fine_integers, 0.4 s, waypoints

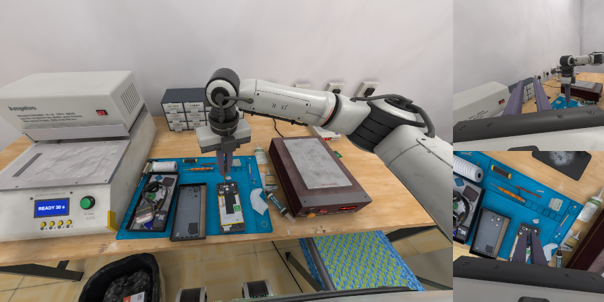R 441 -26 94, 0 0 -100, 24 -97 0, 9. L 377 344 355, 73 -68 1, -68 -73 0, 24. Base. Head -5 46. Camera 150 -7 479, 69 -6 -72, -9 -100 0
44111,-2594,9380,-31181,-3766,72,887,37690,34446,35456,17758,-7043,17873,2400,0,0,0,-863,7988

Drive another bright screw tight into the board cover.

44188,-2660,9473,-25955,-17679,39,0,37692,34464,35436,17757,-7042,17873,2400,-3,1,0,-863,7984
